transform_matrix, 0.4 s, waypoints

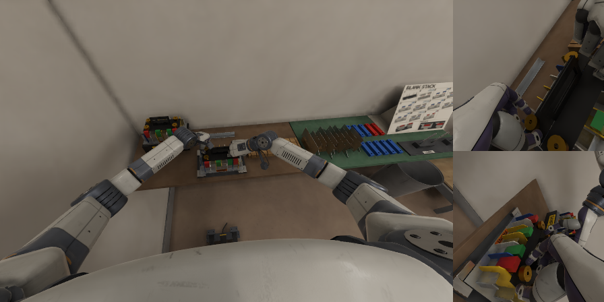R 570 -109 103, 44 2 -90, -2 100 1, 21, tips 14 22 124, 16 72 125, 6 43 72, -9 40 62, -21 40 56. L 629 43 103, 1 -1 -100, -88 47 -2, 17, tips 18 -25 124, 15 -71 125, 6 -44 68, -9 -40 60, -21 -40 54. Base. Head -7 53. Camera 124 -9 745, 59 -7 -80, -12 -99 0
right matrix: -0.899 -0.024 0.437 0.570 -0.015 1.000 0.024 -0.109 -0.438 0.015 -0.899 0.103; gripper: 0.021; thumb: 0.014 0.022 0.124; index: 0.016 0.072 0.125; middle: 0.006 0.043 0.072; ring: -0.009 0.040 0.062; little: -0.021 0.040 0.056
left matrix: -0.466 -0.885 0.013 0.629 -0.885 0.466 -0.013 0.043 0.005 -0.018 -1.000 0.103; gripper: 0.017; thumb: 0.018 -0.025 0.124; index: 0.015 -0.071 0.125; middle: 0.006 -0.044 0.068; ring: -0.009 -0.040 0.060; little: -0.021 -0.040 0.054
base: 0.000 0.000 0.000
head: -0.119 0.930

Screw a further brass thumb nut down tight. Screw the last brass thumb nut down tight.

right matrix: -0.800 -0.471 0.372 0.570 -0.414 0.882 0.225 -0.109 -0.434 0.026 -0.900 0.104; gripper: 0.019; thumb: 0.015 0.023 0.124; index: 0.015 0.071 0.125; middle: 0.006 0.043 0.074; ring: -0.010 0.040 0.065; little: -0.021 0.040 0.058
left matrix: 0.092 -0.995 0.024 0.629 -0.996 -0.091 0.006 0.043 -0.003 -0.025 -1.000 0.103; gripper: 0.019; thumb: 0.016 -0.023 0.124; middle: 0.006 -0.044 0.072; ring: -0.009 -0.040 0.062; little: -0.021 -0.038 0.058
base: 0.000 0.000 0.001
